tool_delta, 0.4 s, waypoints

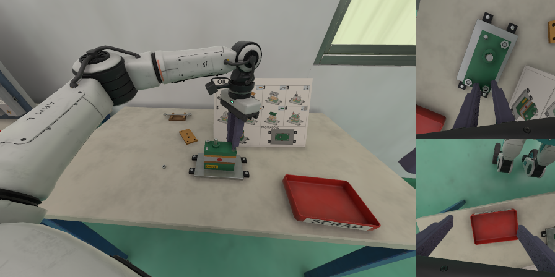R 370 157 112, -1 100 0, -92 -1 40, 128. L 88 310 379, 0 100 0, -44 0 90, 22. Base. Head 24 38. Camera 430, 0 62 78, 100 0 0

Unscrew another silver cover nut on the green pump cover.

R500500500 L500500500500500500478 E500500
